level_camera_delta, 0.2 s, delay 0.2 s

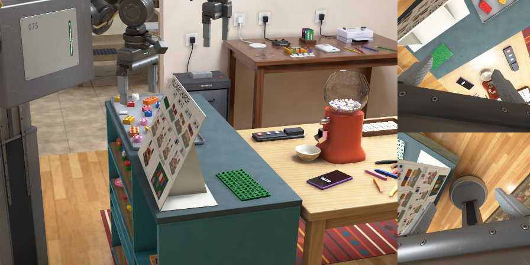R -144 441 1413, 0 100 0, -51 0 -86, 110. L 62 394 1846, 0 100 0, 51 0 86, 110. Base. Camera 803, 1 36 93, 100 -2 0

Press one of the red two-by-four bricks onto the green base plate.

R500500500 L503500516501503498500 B500500500
